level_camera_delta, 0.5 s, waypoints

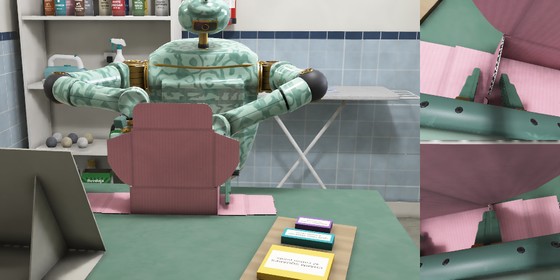R -200 418 1287, 1 89 -46, -100 2 1, 0. L 22 476 1302, -1 79 -61, -100 1 4, 35. Base. Camera 500, 0 24 97, 100 0 0

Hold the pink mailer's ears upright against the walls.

R499509499501500500500 L499501499500500500465 B500500500
